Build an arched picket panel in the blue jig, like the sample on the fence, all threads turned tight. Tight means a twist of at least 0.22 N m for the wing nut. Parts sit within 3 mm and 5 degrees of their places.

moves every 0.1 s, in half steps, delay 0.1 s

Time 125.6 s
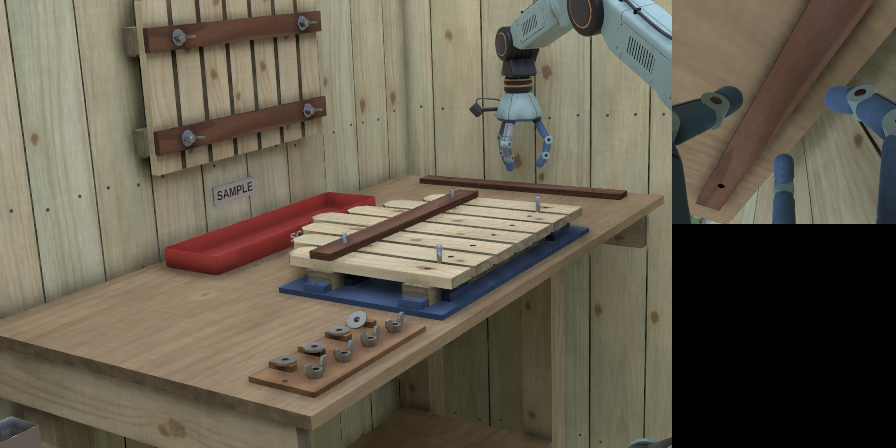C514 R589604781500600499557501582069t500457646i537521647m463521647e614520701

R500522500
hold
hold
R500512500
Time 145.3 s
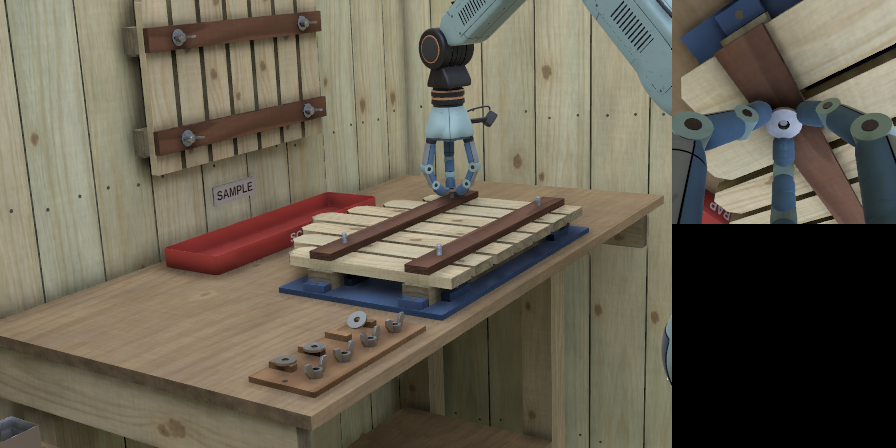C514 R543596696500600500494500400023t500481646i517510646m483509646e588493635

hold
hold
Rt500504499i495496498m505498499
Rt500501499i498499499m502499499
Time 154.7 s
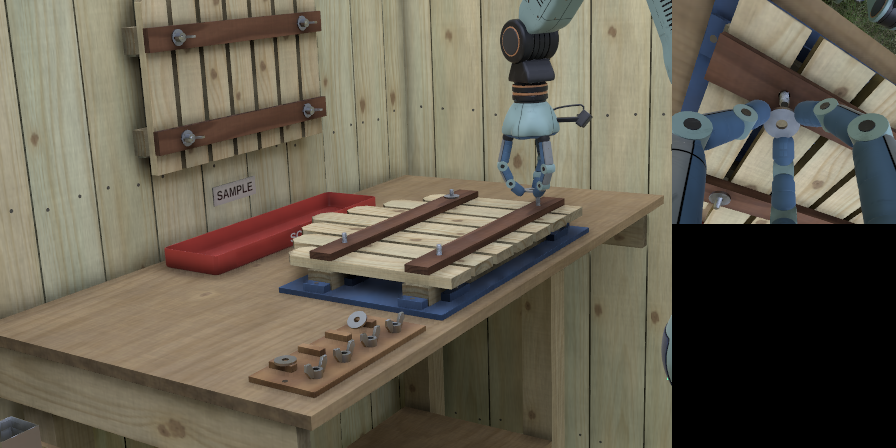C514 R576593672500600500443500418022t500480646i516509646m483509647e606476613

R510504497
R510506497
R506506498
R502508498
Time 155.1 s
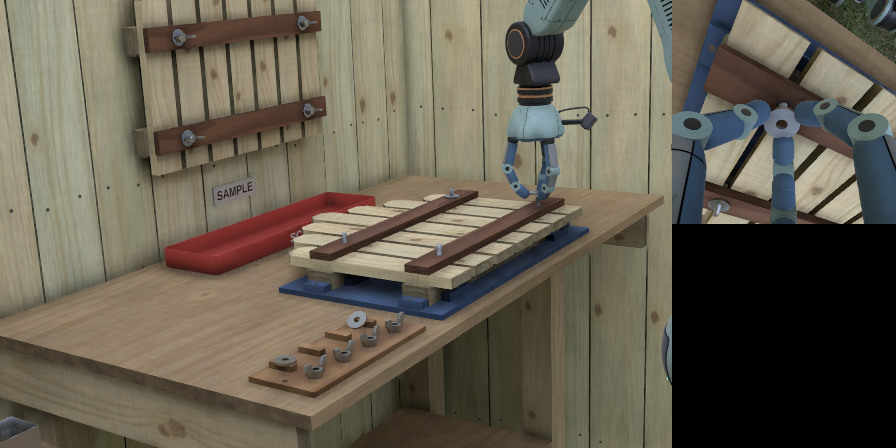C514 R578594672500600500442500418022t500480646i516509646m483509647e606476613

R500508500
R500506500
R500508500
R500510500
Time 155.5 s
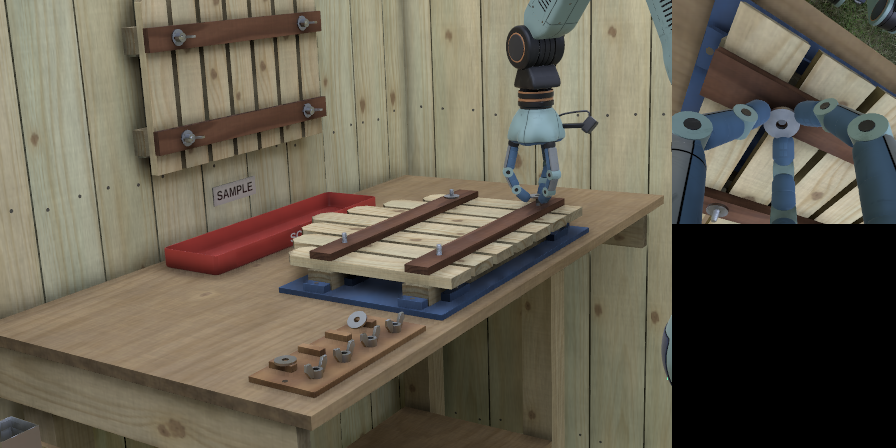C514 R578596672500600500443500418022t500479646i516509646m483509647e606476614

R500510500
R500506500
hold
R500500500
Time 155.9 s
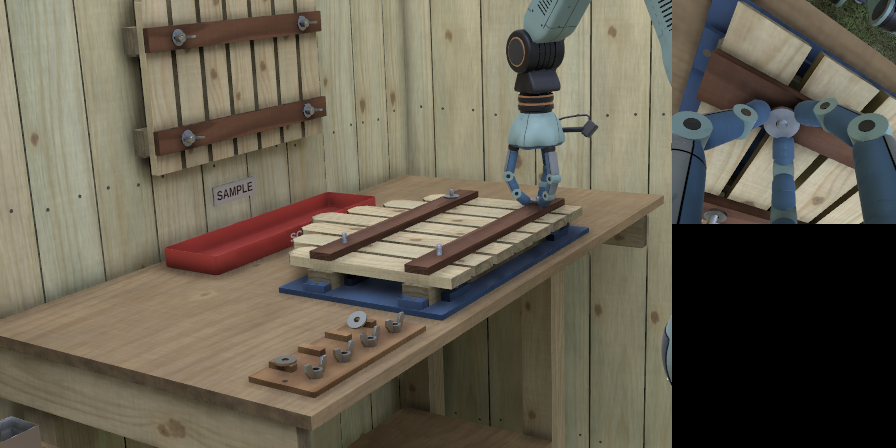C514 R578597672500600500442500418022t500479646i516509646m483509646e605476614

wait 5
Rt500504499i497497498m503498499
Rt500501500i499500500m501500500
Rt500498500i502501500m498501500
Rt500496500i503502500m497502500
hold
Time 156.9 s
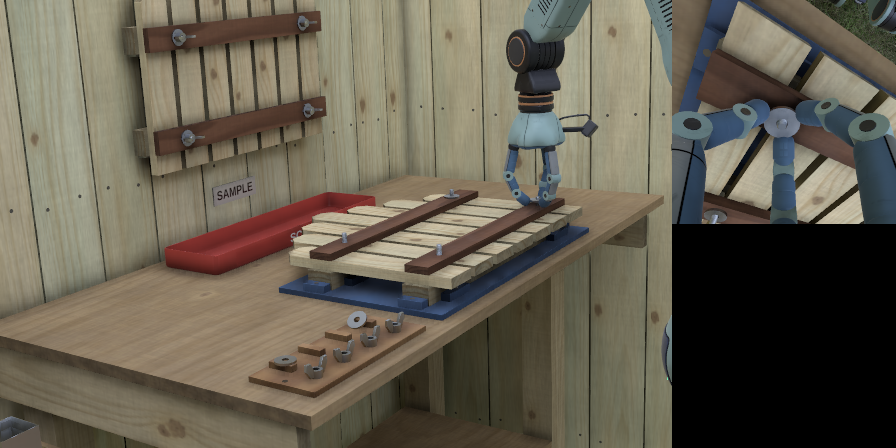C514 R578597672500600500442500418025t500478647i517510647m482510647e605476614

Rt500498500
Ri501500500
Rm499500500
R500494500
R500478500
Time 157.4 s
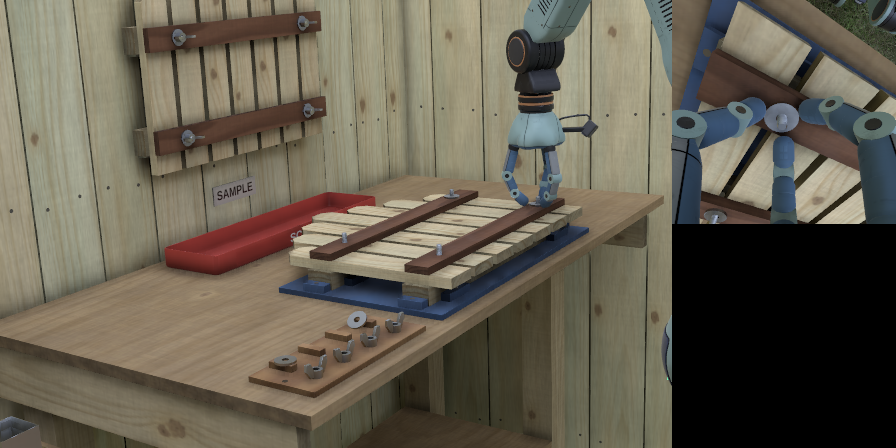C514 R578597672500600500443500418030t500476647i519511647m480511647e606476614

R493468488500498500500t500498500i504503500m496502500
R475470466500492500500
R454478441500486500500m497502500
R436490419500482500500t500499500
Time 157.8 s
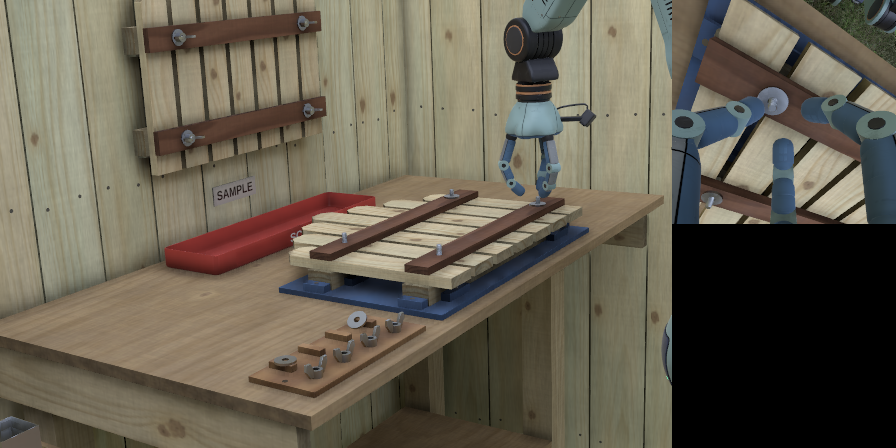C514 R574591667500600500446500416036t500474647i522513647m477512647e608474607

R427498403500480500500
R422500400498478500500
R422500396498476500500
R422500398498478502500
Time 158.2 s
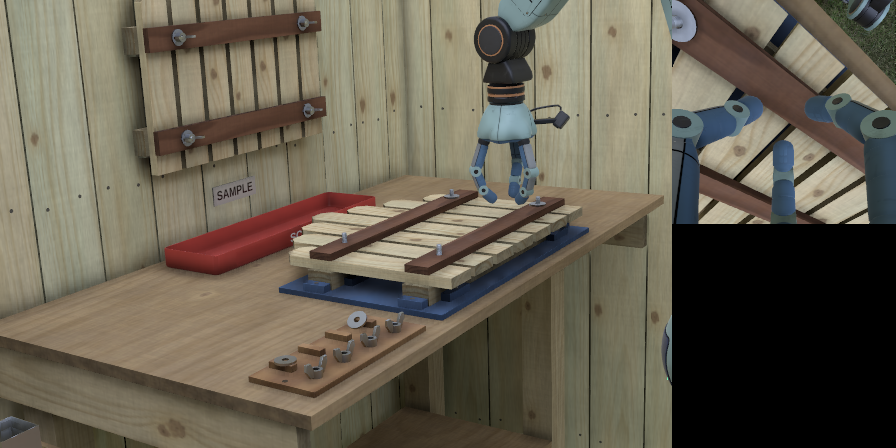C514 R558590646501600501460501408037t500473647i523513647m477513647e610473602

R422500398498478502500
R420502396498476500500
R420502398498478500500
R420502398498478502500
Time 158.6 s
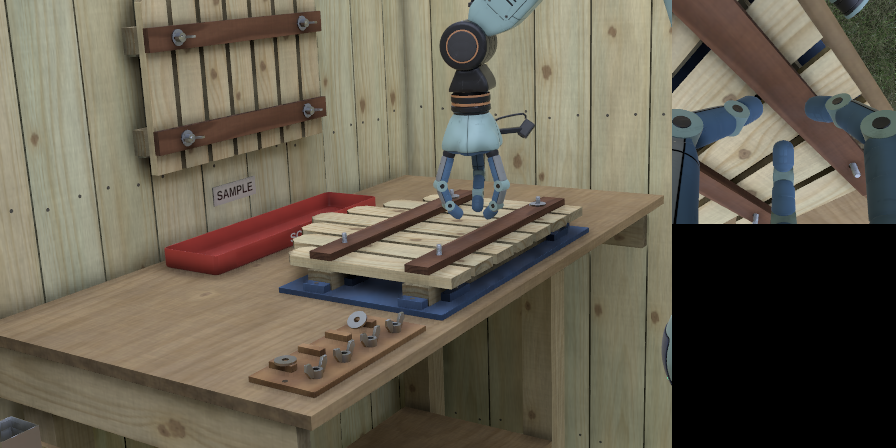C514 R541590623501600501476501403037t500473647i523513647m477513647e604474602

R420502396496476502500
R422502398496476500500
R422502398498478500500
R422502398498478502500
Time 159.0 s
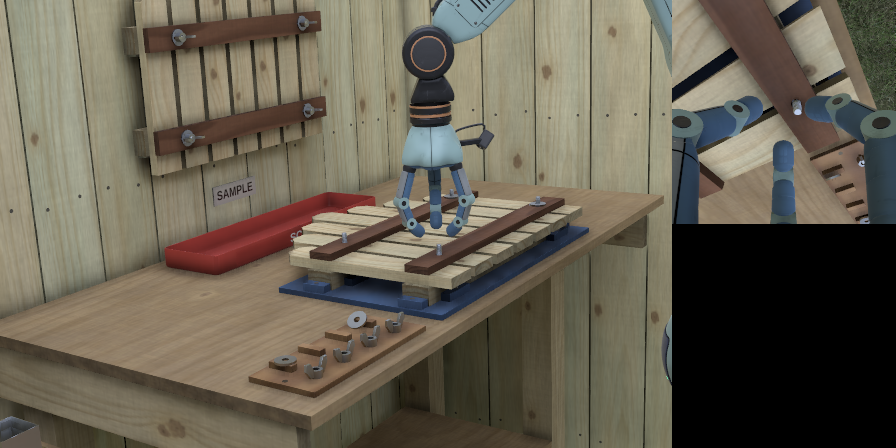C514 R524590600501600501494501400037t500473647i523513647m477513647e593478599

R420502396498478502500
R420502396498478500500
R420502396498476500500
R422502400498476502500
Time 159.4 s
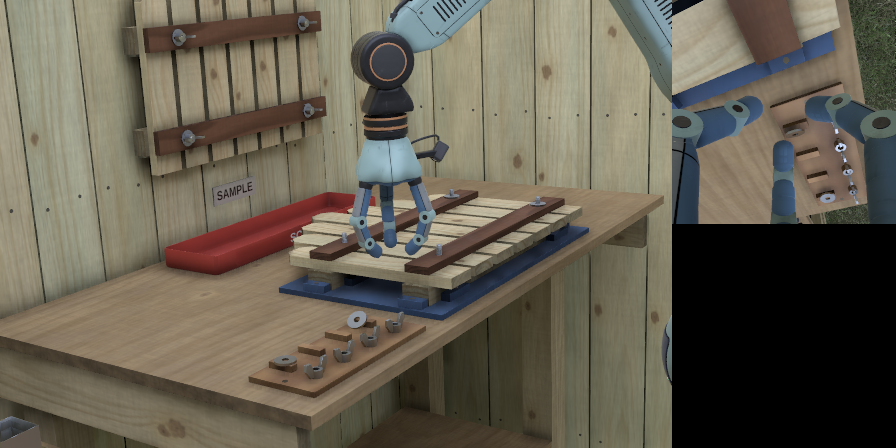C514 R507590577501600501511501401038t500473647i523513647m477513647e578486592

R422502400498478502500
R422502398498478502500
R420508398498478500500
R424518401498478500500
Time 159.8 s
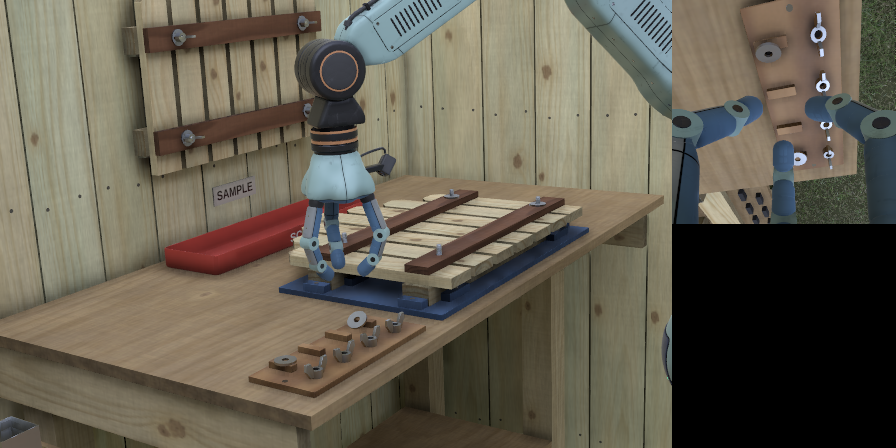C514 R490590555500600500528500404038t500473647i523513647m477513647e564498580

R433532413498480502500
R449552432498484502500
R467560456498490502500
R482556477
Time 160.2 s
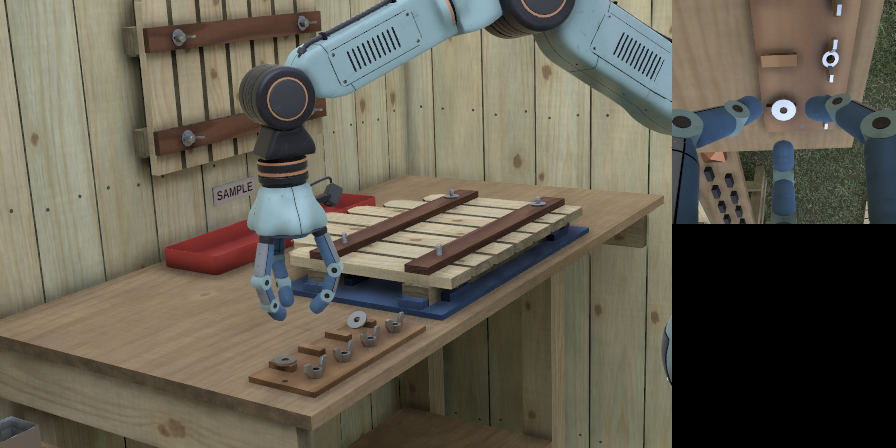C514 R477598537501600500541500409038t500473647i523513647m477513647e553514570

R494540494500498502500
R498518500
hold
hold
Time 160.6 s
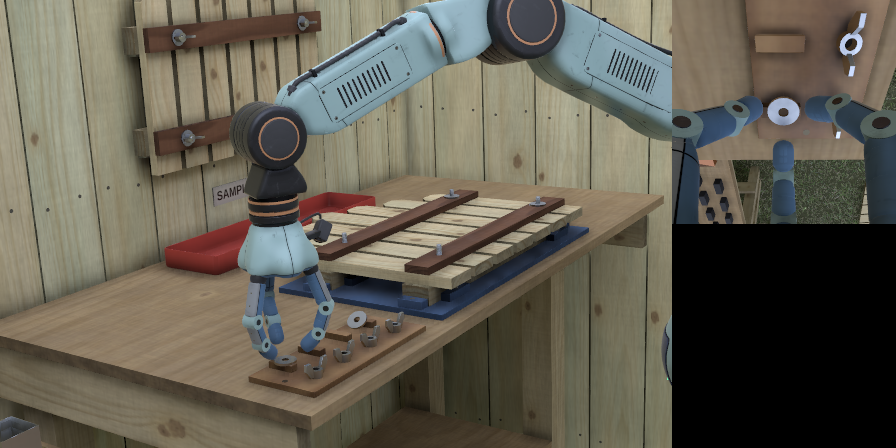C514 R476605535500600500542500409038t500473647i523513647m477513647e551517569

hold
R500510502
R500520502
R500522500
R500520500t500505500i496497500m505498500
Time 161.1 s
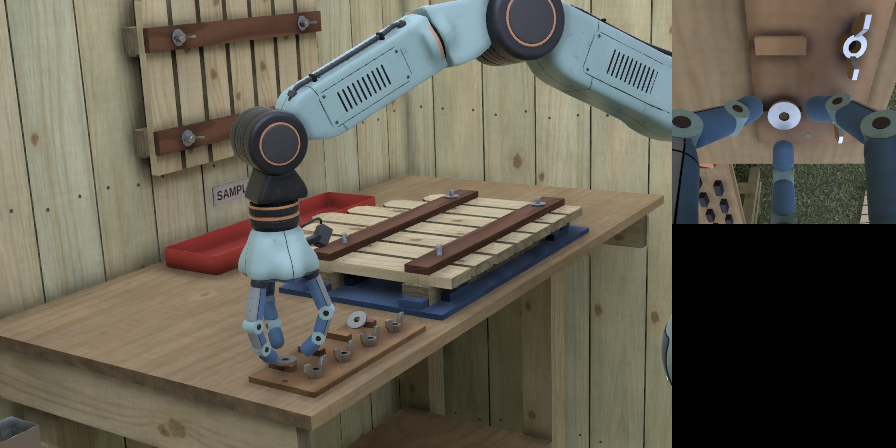C514 R476607535500600500542500409038t500473647i523513647m477513647e551518569

R500514500
Rt500505500i496497500
Rt500505500i495498500m505497500
Rt500505500i495498500
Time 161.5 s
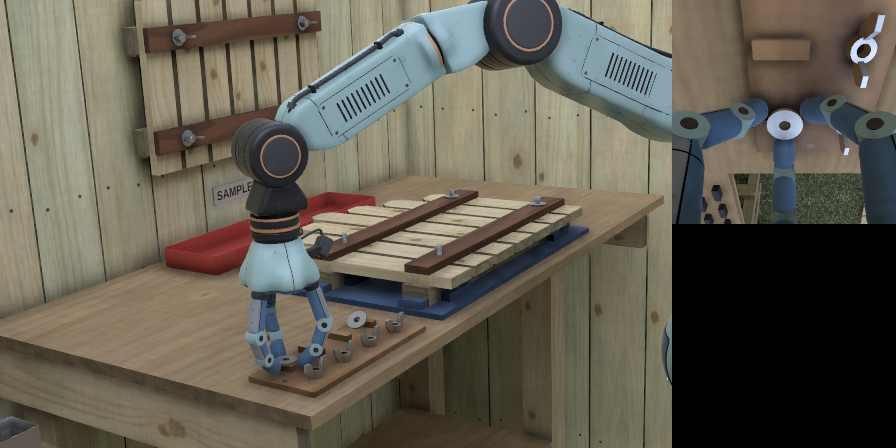C514 R476610535500600500542500409028t500478647i519511647m481511647e550519568

Rt500505500i495498500m505497500
Rt500502499i497498498m503498498
Rt500505497i493495496m507496496
Ri492495496m508496496
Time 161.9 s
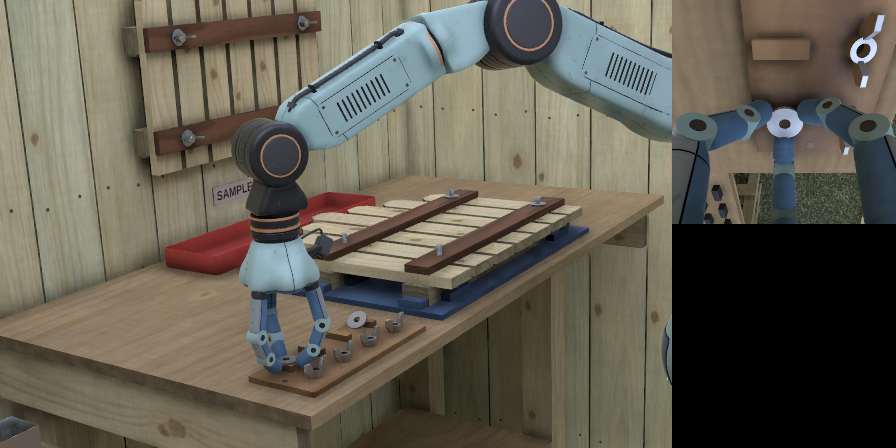C514 R476610535500600500542500409023t500481647i517510647m483510647e550519568

hold
R500498500m507497497
R500482500
R500464502
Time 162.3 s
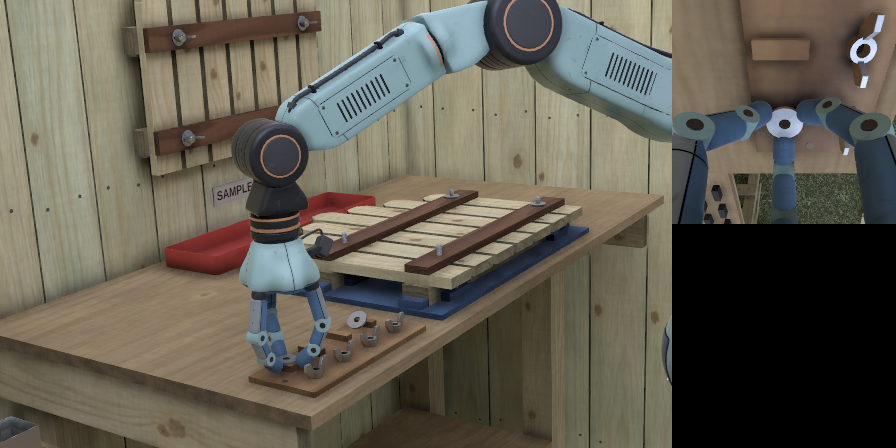C514 R476609535500600500542500409022t500481646i517510647m483509646e551518569

R503444512
R504430526
R510432555
R516440583
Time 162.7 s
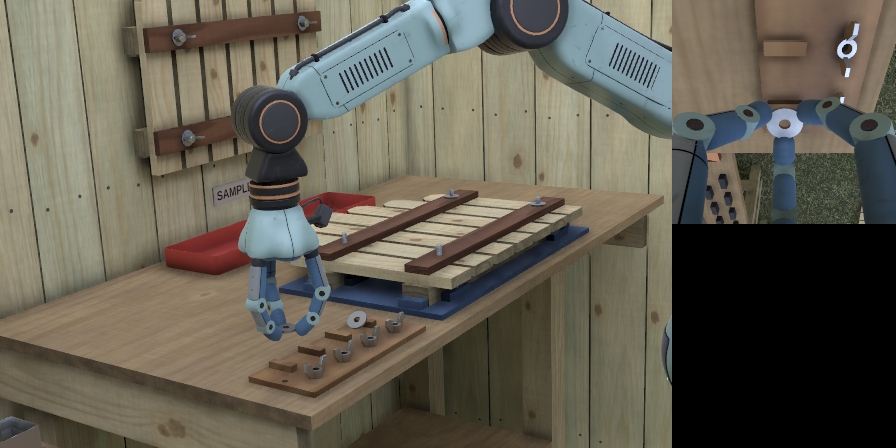C514 R476597540499600500542500409022t500481646i517510647m484510646e555510573

R520460605
R522484613
R523494617
R523498617
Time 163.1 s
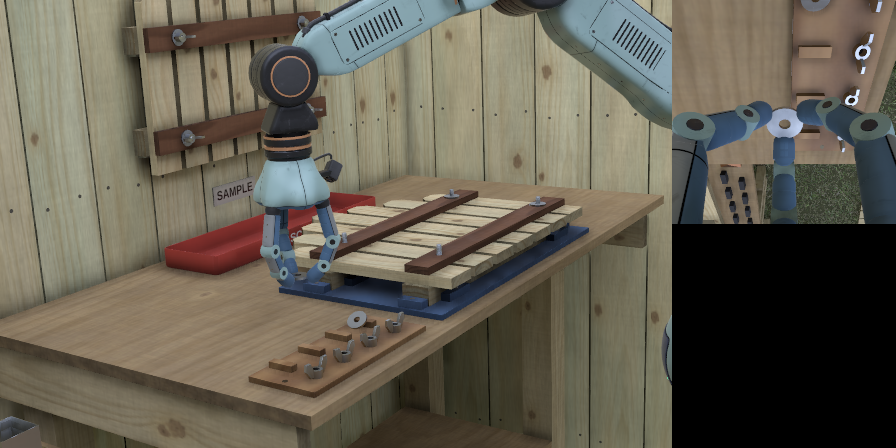C514 R481590563500600500542500409022t500481646i517510647m484510646e561500586

R523500617
R523500617
R523498617
R523498619
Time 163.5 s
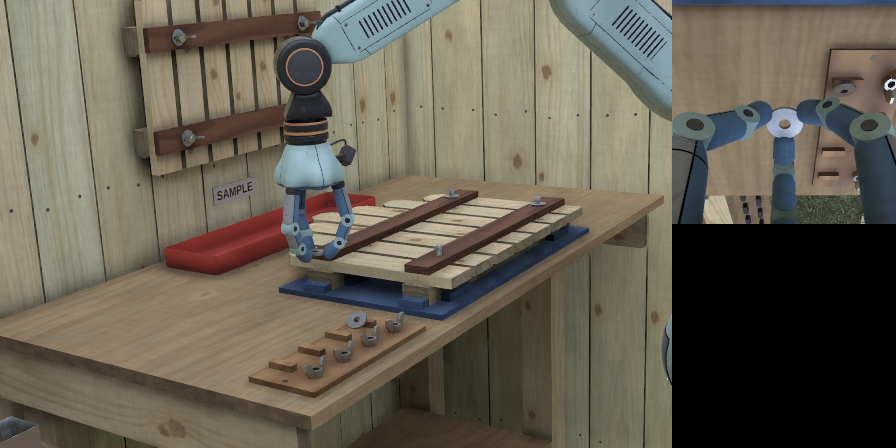C514 R486589589500600500542500409022t500481646i517510647m484510646e566495597

R523500617
R522502613
R519498599500500500500
R516500583
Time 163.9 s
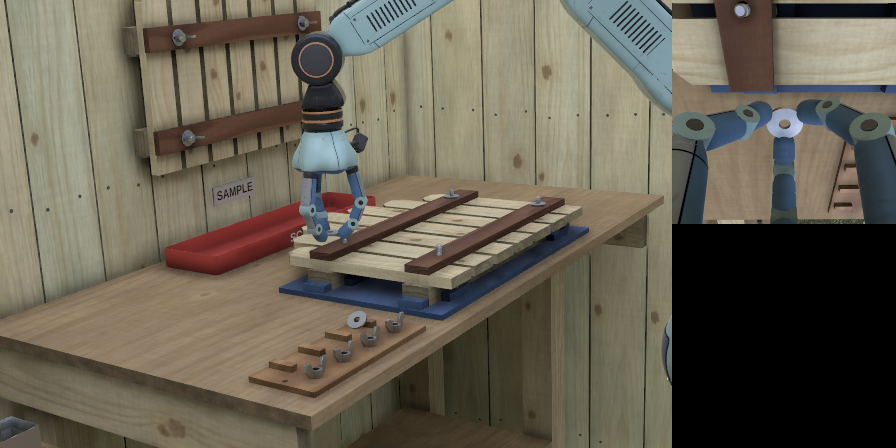C514 R490589614500600500542500409022t500481646i517510647m484510646e570493606

R512510557
R507518536
R503514516
hold
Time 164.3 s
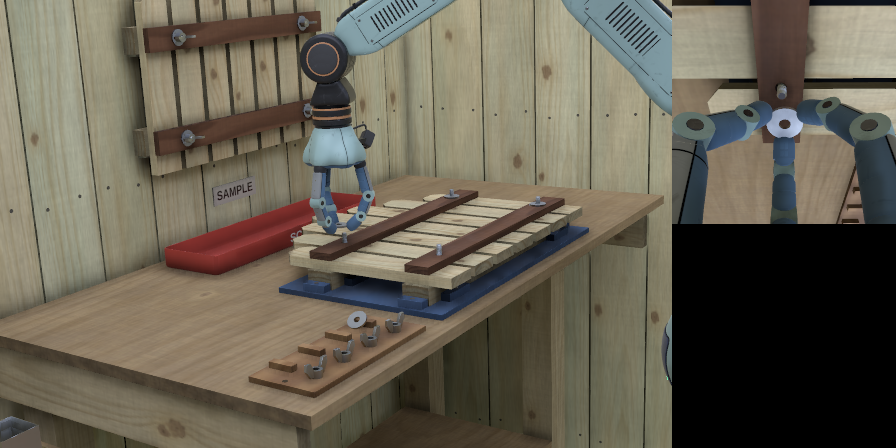C514 R493592625500600499542500409022t500481646i517510647m484510646e570494609

hold
hold
R500500502
R502502506
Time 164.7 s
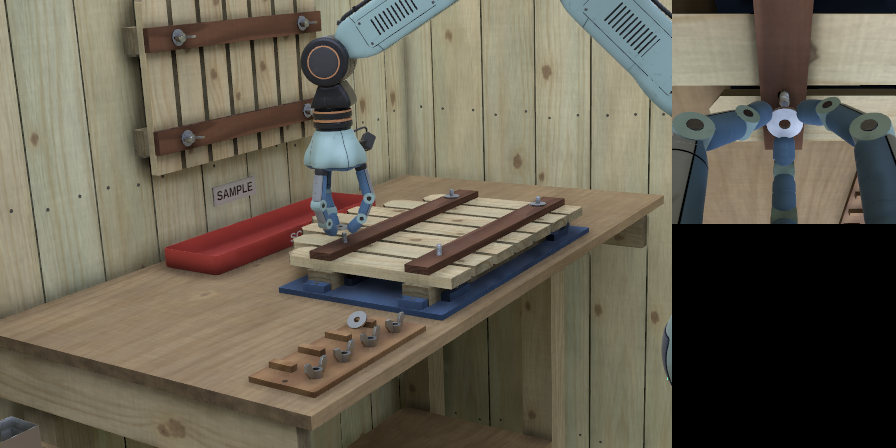C514 R493592625500600500542500409022t500481646i517510647m484510646e570494609

R505504508
R507506508
R504506506
R502506504
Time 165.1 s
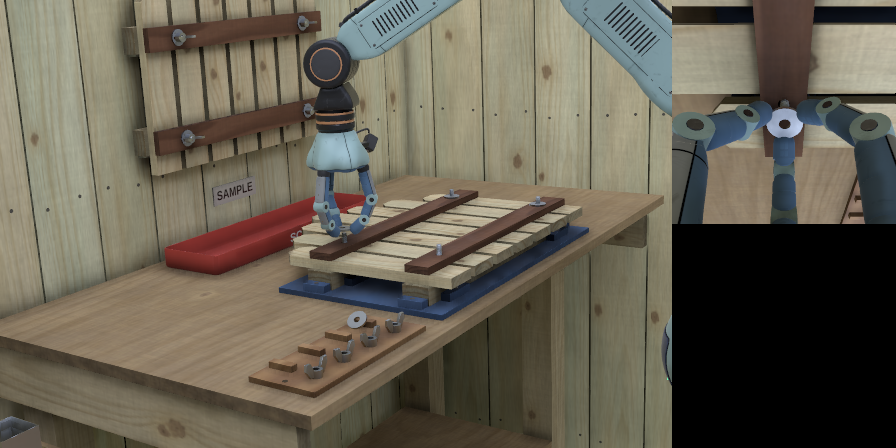C514 R494593627500600500542500409022t500481646i517510647m484510646e570494610

R502506502
R500508502
R500508502
R500508500
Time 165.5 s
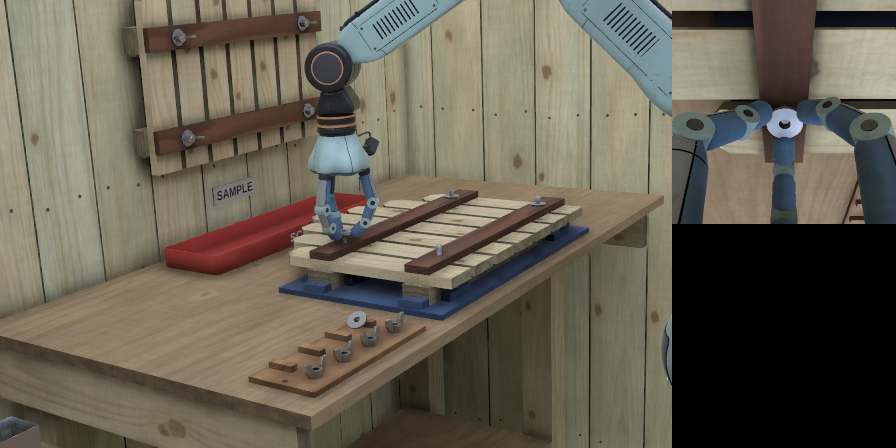C514 R494595627500600500542500409022t500481646i517510647m484510646e570494610

R500510500
R500510500
hold
hold
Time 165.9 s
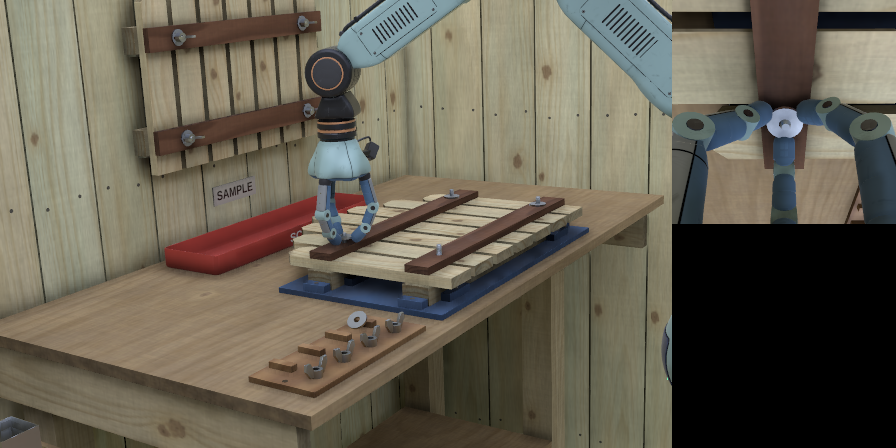C514 R494596627500600500542500409022t500481646i517509647m484510646e569495610

Rt500504499i494497497m505497498
Rt500501499i498499499m502499499
Rt500499500i501500500m499500500
Rt500497500i503501500m497502500
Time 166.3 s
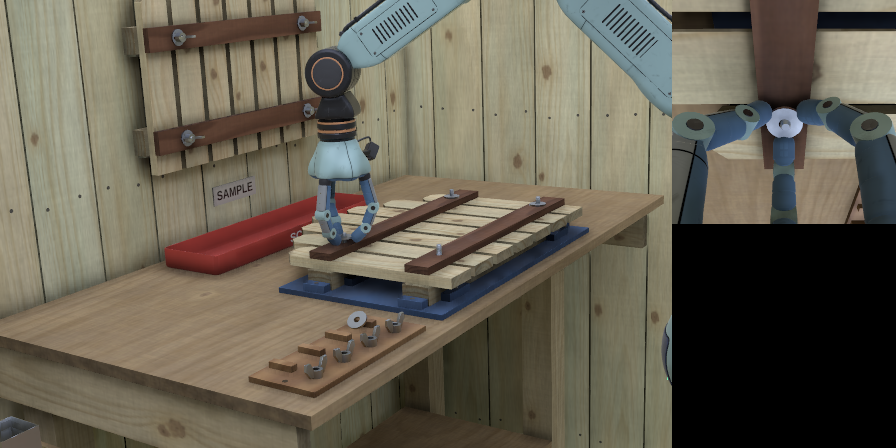C514 R494596627500600500542500409024t500480646i518510647m483510647e569495610

Rt500497500i503502500
hold
R500498500t500496500i504503500m496502500
R500486500t500495500i506504500m495503500
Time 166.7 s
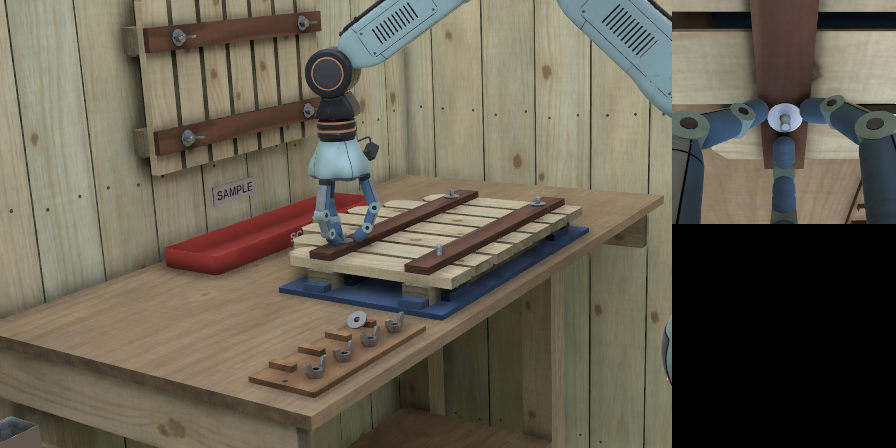C514 R494596627500600500542500409031t500477646i521512647m480512646e569495610

R500472496500502500500i504503500
R502468472500516500500i502501500
R504472442500532500500t500499500
R505484407500546498500
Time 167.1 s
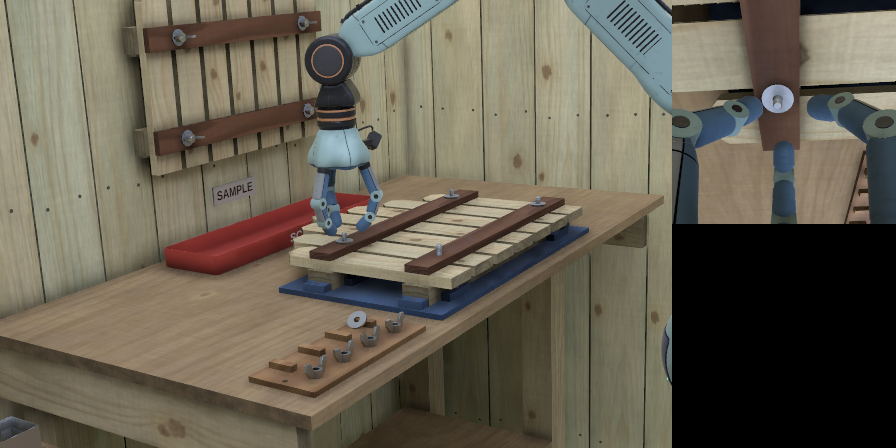C514 R495590621500600500530500405040t500473646i525514647m476514646e572492607

R507494385500558498500
R509500373500566500500
R509500373500568500500
R509508375500568500500
